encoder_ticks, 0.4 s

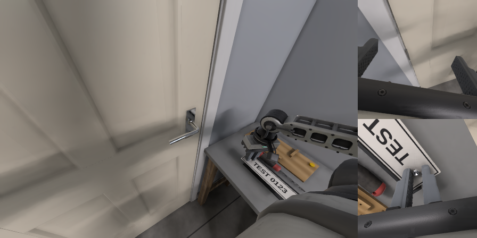R joints -48 71 27 116 -113 75 -142, 265 -445 875, 0 0 -100, 36 93 0, 15. L joints 97 134 -44 121 -51 79 -29, 222 445 1326, 83 -15 -54, -34 -90 -28, 110. Torso joints 484. Base. Head -26 41. Camera 116 -37 1365, 68 -33 -66, -44 -90 0
1497,2851,2350,3366,767,2906,434,15,3149,3571,1549,3424,1468,2942,1717,110,484,0,0,2048,1754,2517

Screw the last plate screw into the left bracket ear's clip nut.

1483,2861,2357,3366,773,2897,312,15,3148,3571,1550,3423,1468,2942,1717,110,484,0,0,2048,1755,2517
